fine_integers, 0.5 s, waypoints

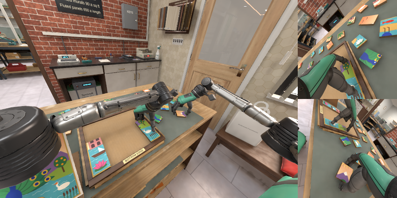R 545 -417 27, 0 -1 -100, 41 91 -1, 65, tips 15 7 124, 24 87 125, 6 87 125, -10 40 67, -21 39 59. L 510 -173 43, -14 -1 -99, -93 -34 13, 94, tips 14 7 124, 23 -101 126, 7 -102 125, -10 -42 59, -22 -41 54. Base. Camera 175 -34 406, 79 -34 -52, -36 -93 7
54510,-41746,2713,-6597,-30687,127,6503,1513,688,12408,2358,8668,12531,590,8715,12520,-978,4016,6652,-2093,3895,5937,50960,-17349,4298,25010,-17504,-1692,9396,1435,732,12430,2338,-10118,12581,677,-10209,12525,-981,-4181,5896,-2205,-4078,5352,0,0,0

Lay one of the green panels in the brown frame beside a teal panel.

54448,-41836,2746,-6599,-30694,126,4582,1513,1588,12408,2358,8009,12532,595,8053,12516,-990,4097,6611,-2065,3896,5936,51566,-17135,4902,24980,-17525,-1712,9345,1455,653,12432,2442,-10196,12558,679,-10086,12541,-984,-4181,5896,-2166,-4130,5395,9,3,-2
